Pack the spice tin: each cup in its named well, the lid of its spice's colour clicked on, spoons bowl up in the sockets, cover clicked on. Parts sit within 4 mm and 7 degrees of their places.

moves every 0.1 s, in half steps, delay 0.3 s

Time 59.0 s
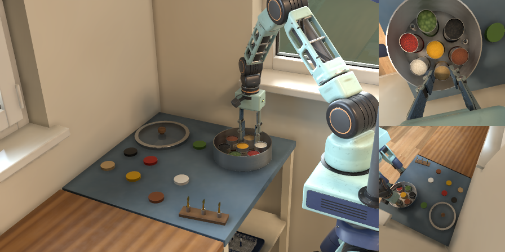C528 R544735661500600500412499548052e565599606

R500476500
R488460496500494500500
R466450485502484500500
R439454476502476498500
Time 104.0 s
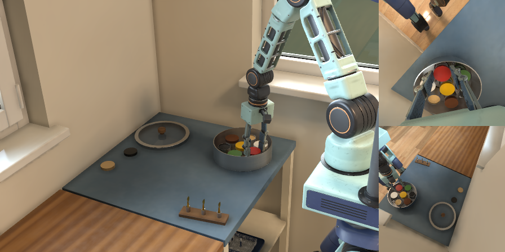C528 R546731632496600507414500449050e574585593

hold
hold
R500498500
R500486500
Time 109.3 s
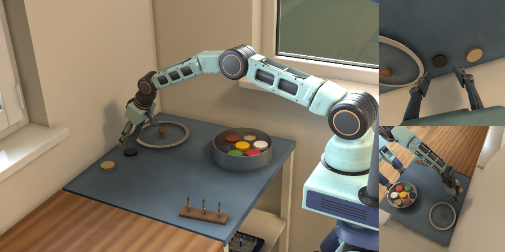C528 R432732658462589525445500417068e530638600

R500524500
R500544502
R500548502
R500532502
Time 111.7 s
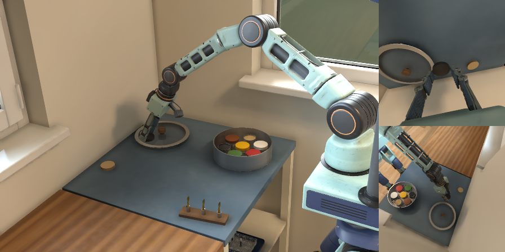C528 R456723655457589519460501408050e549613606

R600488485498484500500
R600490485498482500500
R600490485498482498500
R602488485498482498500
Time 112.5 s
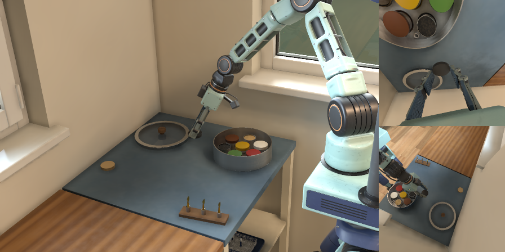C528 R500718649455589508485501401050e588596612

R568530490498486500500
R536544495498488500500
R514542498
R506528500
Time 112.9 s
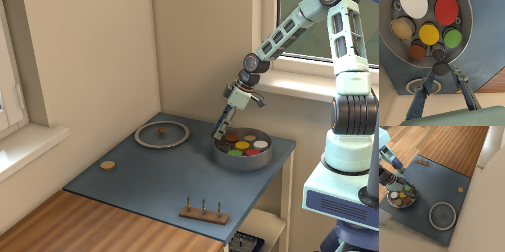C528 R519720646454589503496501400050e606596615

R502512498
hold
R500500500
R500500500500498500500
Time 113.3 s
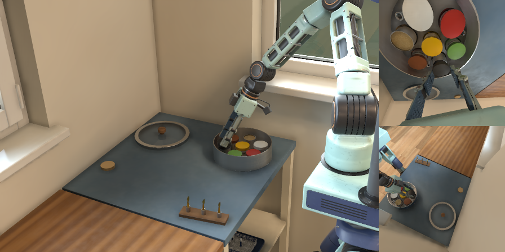C528 R521727646454589501499500400050e607600618

hold
R500500500500500500500
hold
hold
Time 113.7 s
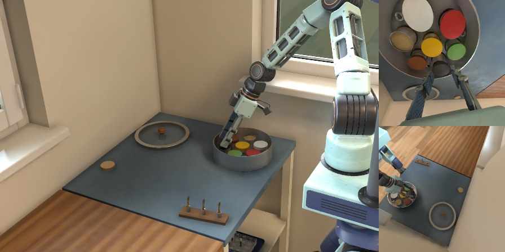C528 R521727646454589501500500400050e607601618

R498508504
R498516504
R498520504
R500516502
R500512500
R500508500500500500510
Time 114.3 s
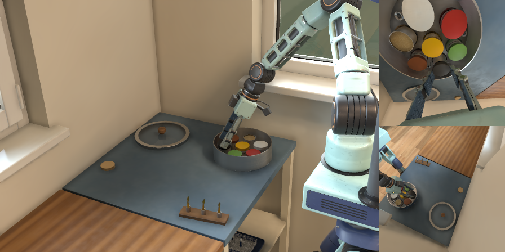C528 R521729646454589500500500400050e606602620

R500504500500500500507
hold
hold
R500498500
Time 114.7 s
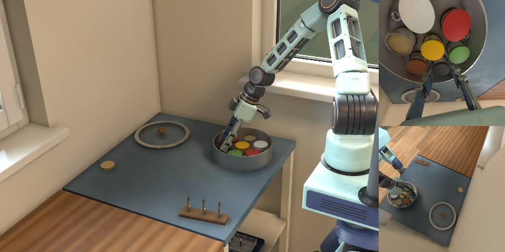C528 R521732646454589500500500400053e606604621

R500486500
R500474500
R500480500
hold
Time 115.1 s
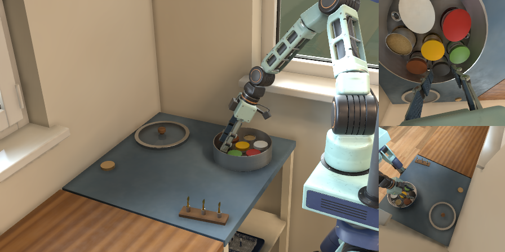C528 R521731646454589500500500400057e606603620

R498500500
R500500500500500500477
hold
R500500500
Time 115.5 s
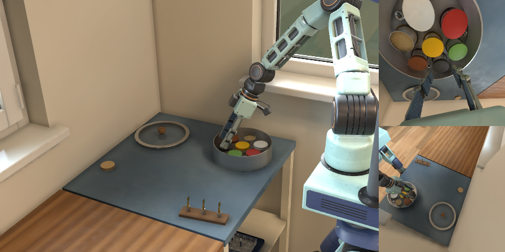C528 R521728646454589500500500400057e607601619

hold
hold
R498510500
R494520500
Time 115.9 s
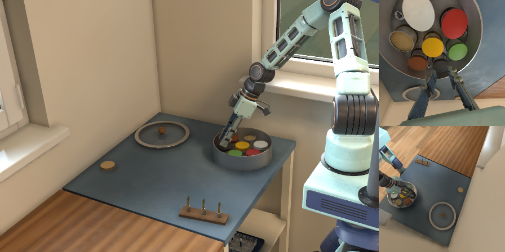C528 R521728646454589501500500400034e606601619

R496526498
R500530498
R500530498
hold
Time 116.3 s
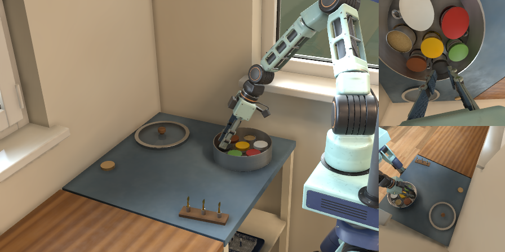C528 R520730646454589501500501400035e605603620

R500530498498500498497
R500530498498500498508
hold
R500530498498500498490
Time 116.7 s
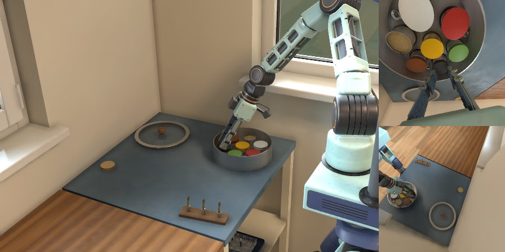C528 R520730646453588501500501400035e606603621

hold
hold
R498504500498500498510
R494476504
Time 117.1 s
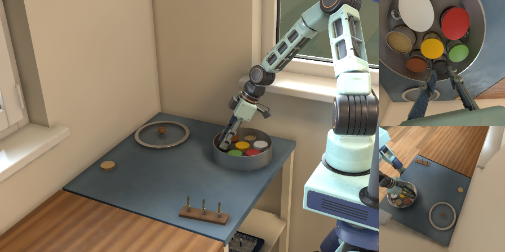C528 R520730646453588501500501400027e606603621

R476454503500504500500
R458446497502508500500
R428466492502512502500
R406488491500514502526
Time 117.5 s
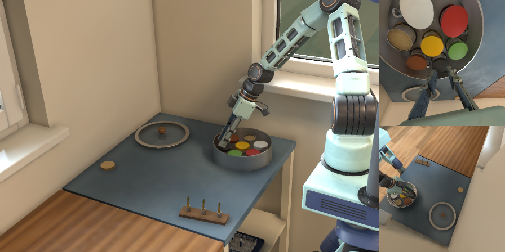C528 R518725646454589501499500400042e605600618

R394502491500516502500
R396508491502516504500
R394508491502516504500
R396508491500516502500
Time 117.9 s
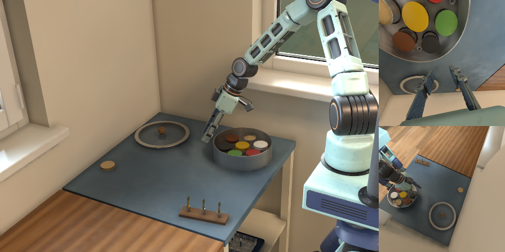C528 R500721645453588505489500401059e589597614

R394508489500514502500
R392510489502514504500
R398510491502516504500
R396508491502516504500
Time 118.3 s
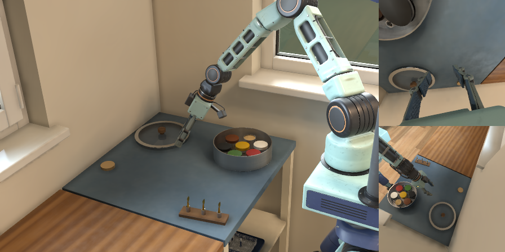C528 R476723642452587511478500403068e567601609

R394510489502516502500
R394510491504516502500
R396508491504516504500
R396508491502514504500
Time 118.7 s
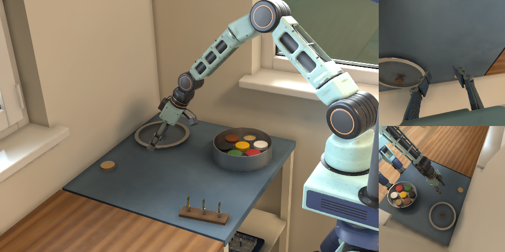C528 R453725640452586516467499406068e548608600

R398510493502514504500
R398514493502516504500
R414516494504514502500
R434518496504510502500
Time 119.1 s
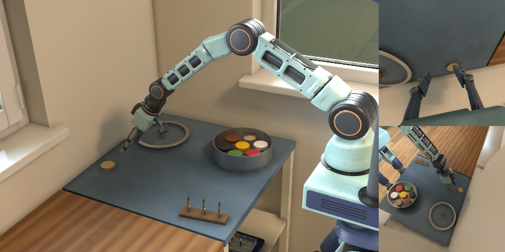C528 R430726637452585522457499410068e531620589

R460520499502506502500
R484520502
hold
hold
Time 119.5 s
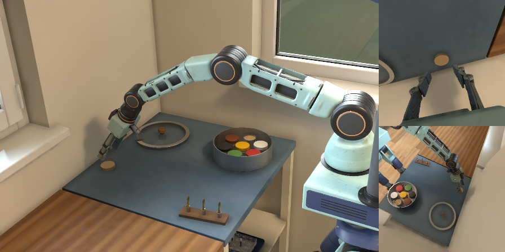C528 R416730635453584527450500414068e522636583

R502500500
hold
hold
hold
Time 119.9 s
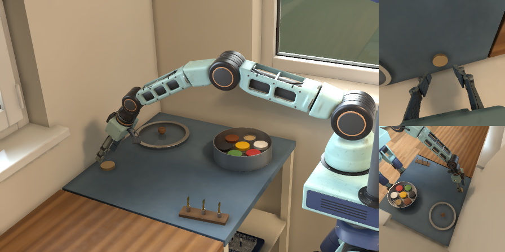C528 R415731635453584527450500414068e521637583

hold
hold
R500500502
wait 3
R498524500
R496546500
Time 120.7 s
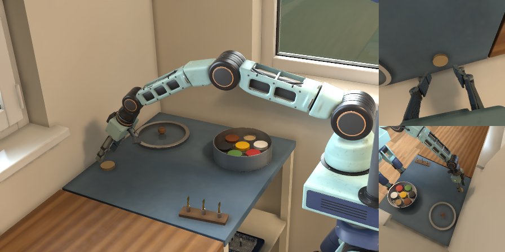C528 R415731636453584528450500414068e521637583

R498550500
R498532500
R500516500
R500508500
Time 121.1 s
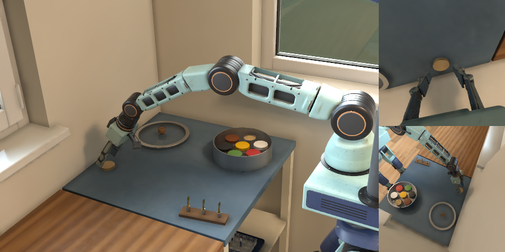C528 R415739636453584527450500414068e520643584

hold
R500500500500500500460
R500500500500500500460
R500500500500500500460
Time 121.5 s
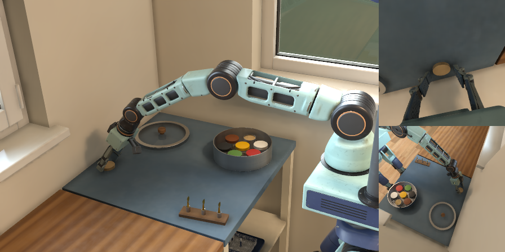C528 R415741636453584528450500414068e520645584

R500500500500500500460
R500500500500500500490
R500500500500500500490
R504496500500502500490
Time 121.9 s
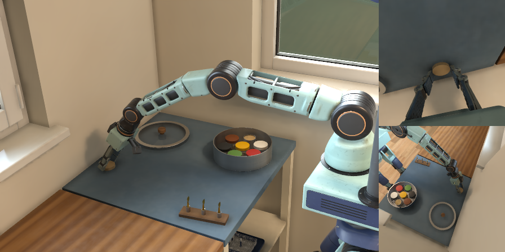C528 R415741636453584528450500414050e520645584

R520474503500510500500
R540452505500520500500
R572448510500528500500
R598464517500534500500
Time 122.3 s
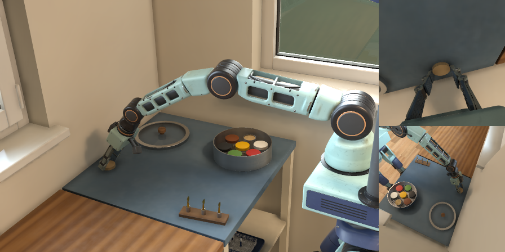C528 R417738636454584530445500416050e520641583

R611476521500536498500
R612482519500536498500
R612486519500538498500
R611486521500538498500
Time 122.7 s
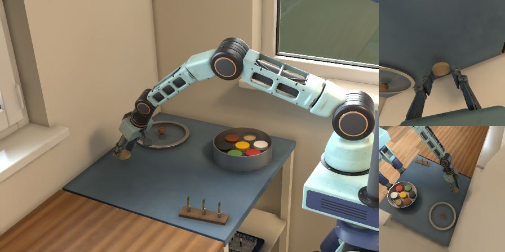C528 R435731639460583539429499430050e524622574

R609486521500536498500
R613486521500536498500
R612484519500536498500
R613484521500538496500
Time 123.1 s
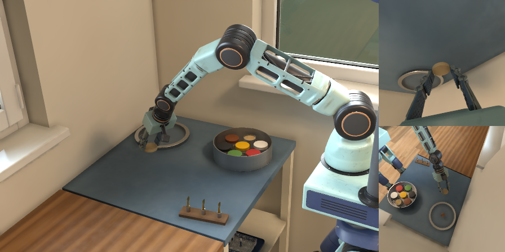C528 R462727645474583548411499454050e527612564

R609486521500538498500
R609486521500536498500
R609486521500536498500
R610486519500536498500
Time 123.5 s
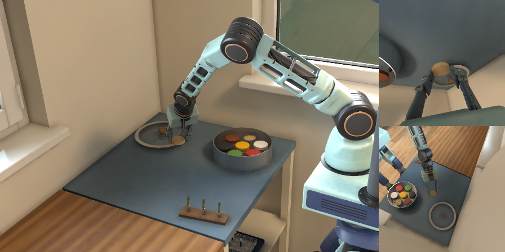C528 R484724649486584553403499477050e530607558

R611484521500538498500
R609484521500536498500
R611486521500536498500
R609486521502536498500
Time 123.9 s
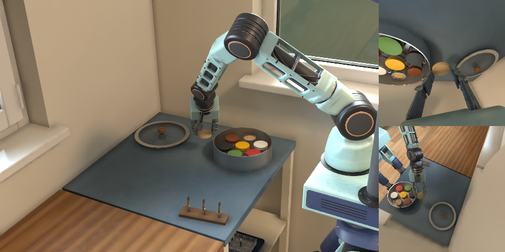C528 R508720653501584555400499504050e532603555

R609492521502536498500
R604504519500534500500
R580526514500530500500
R550544509500524500500
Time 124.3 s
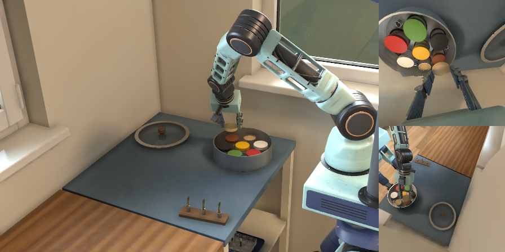C528 R532718658516584553405499530050e533602557

R520542505500514498500
R506528502500506498500
R500514500500502500500
hold
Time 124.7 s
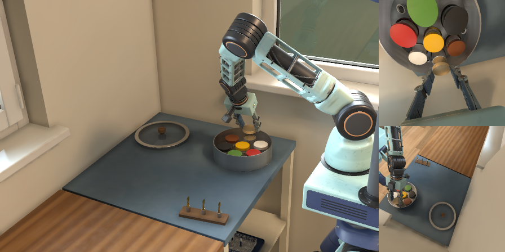C528 R544725661525584549412499547050e530607562

hold
hold
hold
R496510498
R494520496498500502500
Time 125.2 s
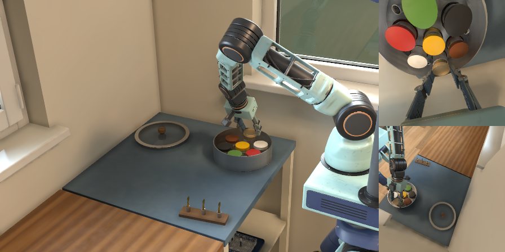C528 R544727661526584549412499548050e529609563

R496522498
R500518500
R500512500
R500506500500500500510
